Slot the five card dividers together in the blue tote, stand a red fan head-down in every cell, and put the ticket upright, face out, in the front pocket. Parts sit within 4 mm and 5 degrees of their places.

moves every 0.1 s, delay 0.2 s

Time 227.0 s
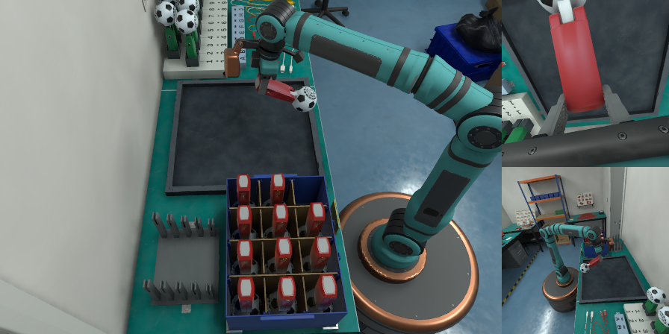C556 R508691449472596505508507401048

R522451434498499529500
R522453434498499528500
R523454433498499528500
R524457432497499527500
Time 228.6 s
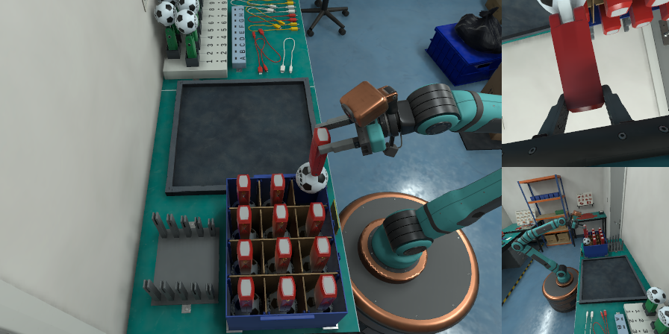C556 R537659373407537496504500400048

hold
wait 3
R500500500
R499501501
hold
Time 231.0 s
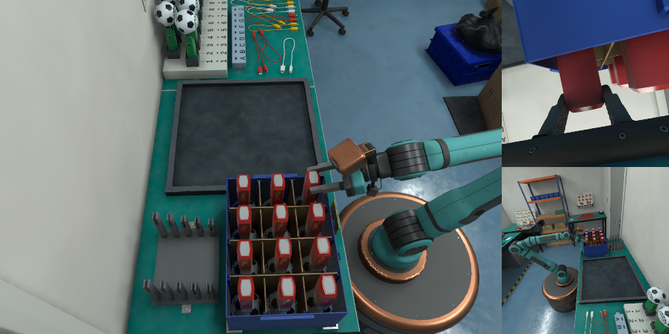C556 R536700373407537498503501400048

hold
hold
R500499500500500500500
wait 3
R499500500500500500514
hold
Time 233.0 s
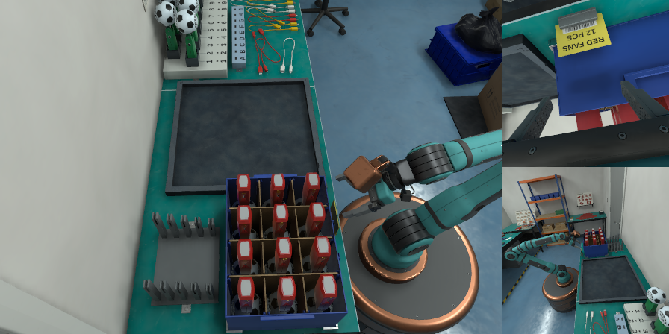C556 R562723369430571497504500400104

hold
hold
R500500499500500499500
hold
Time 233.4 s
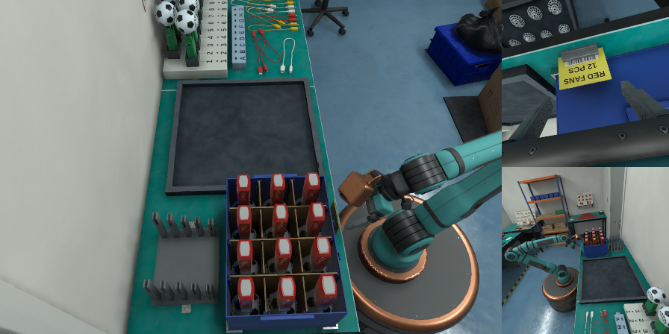C556 R563728368434575497504500400104

hold
hold
R495509500
R490518499
R486525499
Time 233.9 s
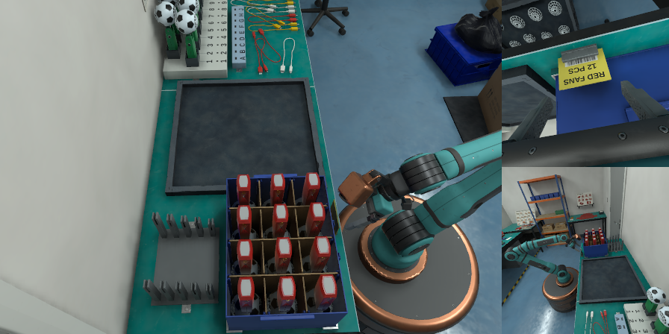C556 R563728368434575497504500400104

R487523499
R492516500
hold
hold
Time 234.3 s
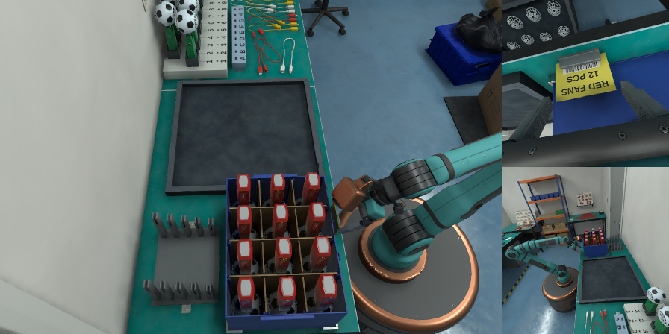C556 R559736368434575497504500400104

R500500500
R499500499500501499495
hold
R499500499500500500495
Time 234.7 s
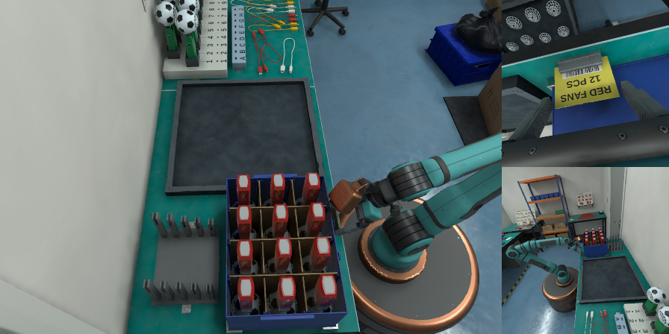C556 R559738368434575498504500400099

R500500500
R501499500500500500495
R500499500
R500499499500500500495
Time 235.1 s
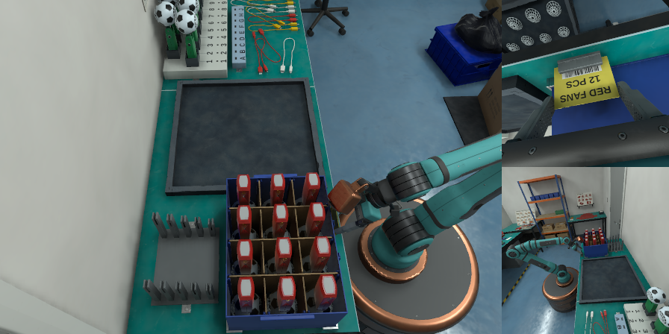C556 R559738368434576498504500400090

hold
hold
R500500500
hold
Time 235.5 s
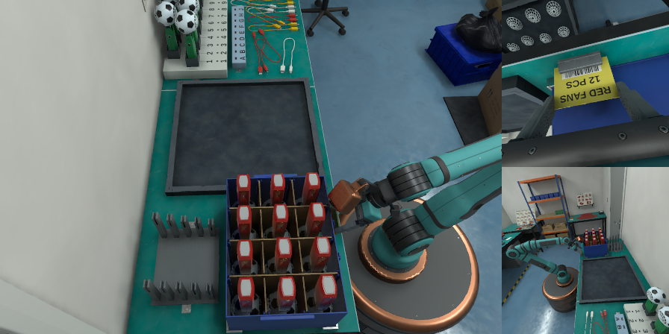C556 R559737368435576498504500400089

hold
hold
R499482499501500500500
R500463497502500499500
R501442489
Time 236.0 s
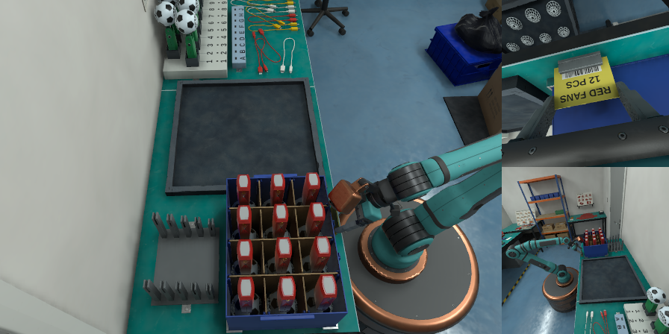C556 R559738368435576498504500400089

R501433478
R500429466501500499500
R497432459500500499500
R493442454499500499500
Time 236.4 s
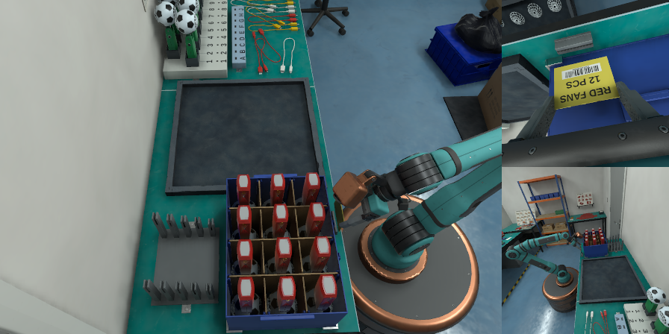C556 R559718363435576499504502400089

R488455453498499500500
R482475456498499501500
R478491462499499502500
R483501476499500502500
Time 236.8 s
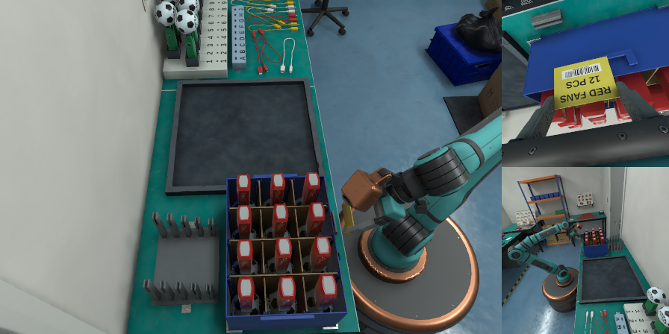C556 R556697346435576498504501400089

R491502488
hold
hold
hold
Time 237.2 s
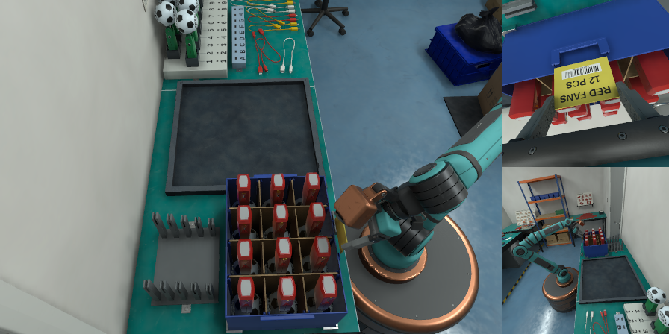C556 R552698340434575497504500400089

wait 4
R501498499
hold
hold
hold
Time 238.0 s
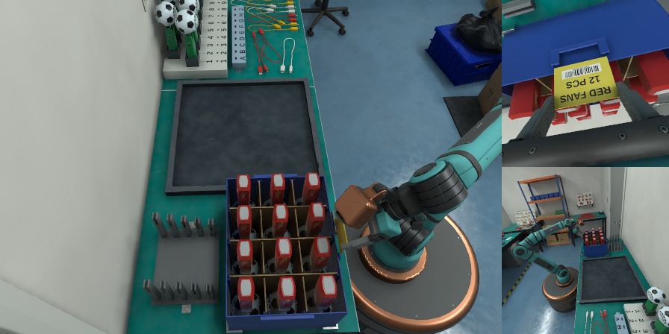C556 R552697340434575497504500400089

R497500500
R495502500
R494505500
R497509500
R499516500
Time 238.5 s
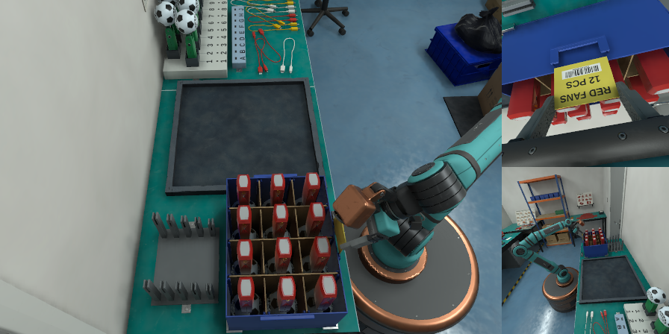C556 R550698340434575497504500400089

R501522500
R501524500
R501519499
R501512499
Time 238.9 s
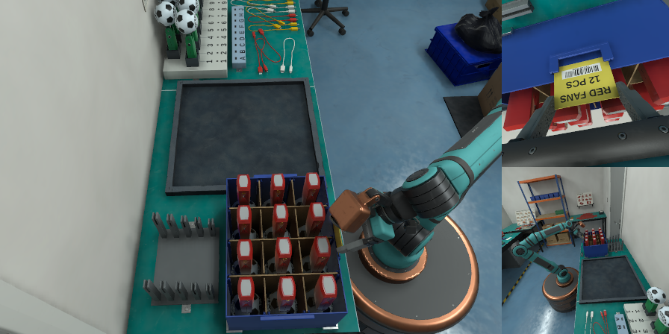C556 R550705340434575497504500400089

hold
hold
hold
R500500500500500500515
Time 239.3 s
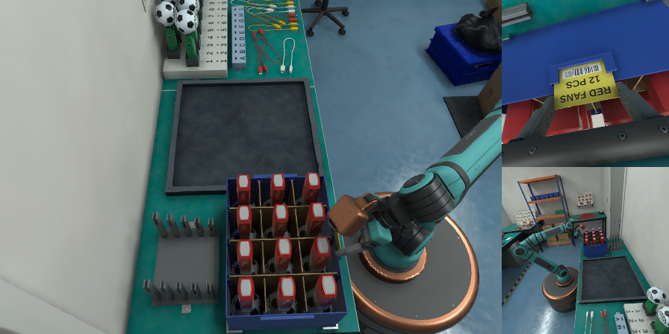C556 R550708340434575497504500400089

hold
hold
hold
R504496500
R509488500
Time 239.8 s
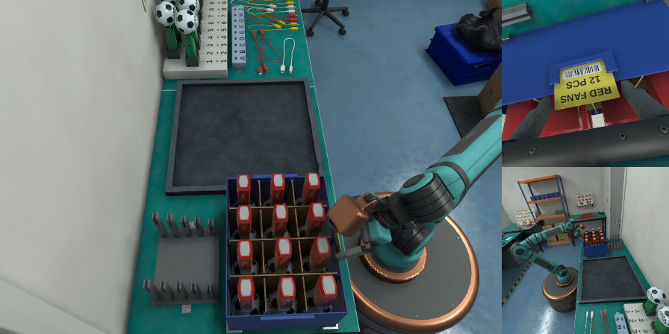C556 R550708340434575497504500400104

R518476500
R525465500
R531458500
R533456500
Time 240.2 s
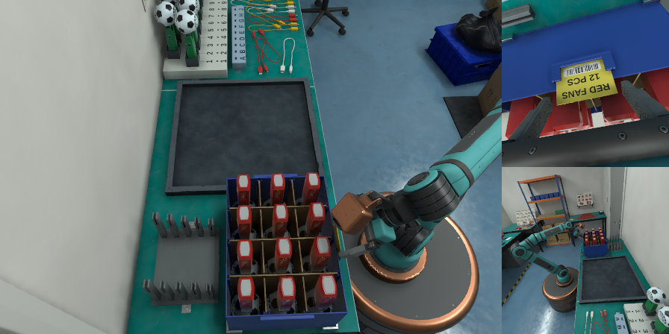C556 R554703340434575497504500400104

R530460500
R524467500
R515478500
hold
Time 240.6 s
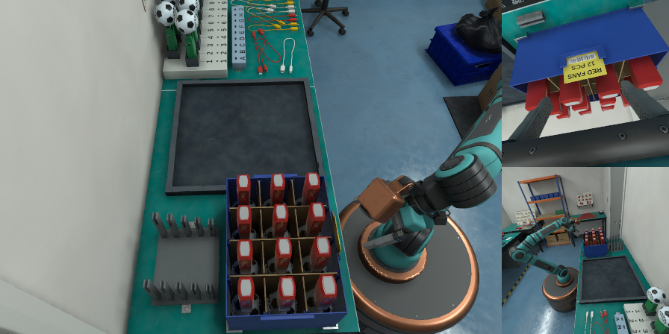C556 R565689341434575497504500400104

R502496499
hold
hold
hold
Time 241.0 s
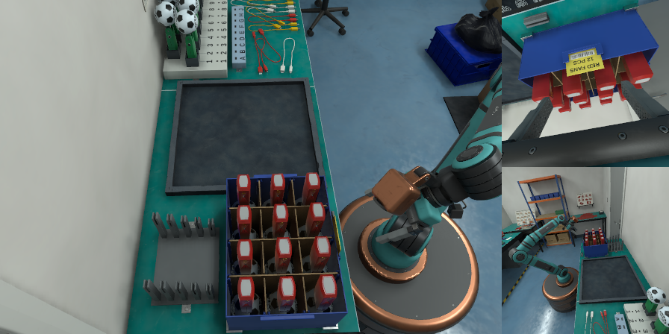C556 R567685341434575497504500400104

hold
hold
hold
hold
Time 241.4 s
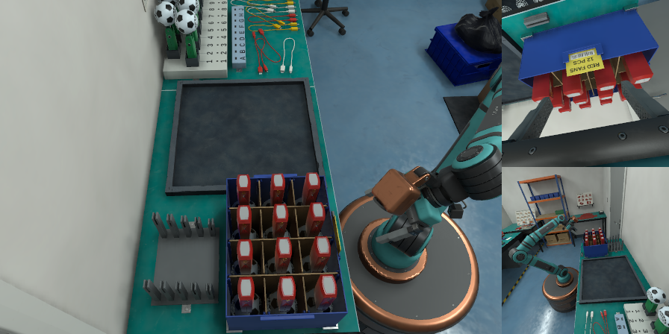C556 R567685341434575497504500400104

hold
hold
hold
hold
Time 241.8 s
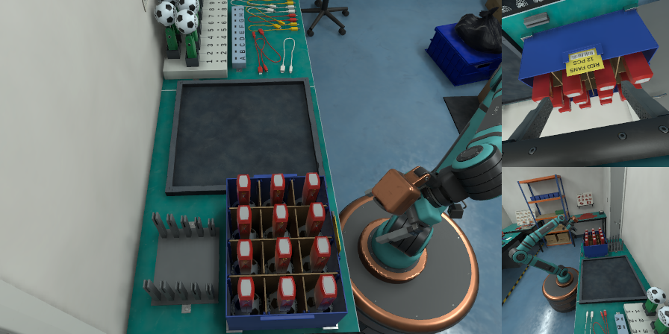C556 R567685341434575497504500400104

done
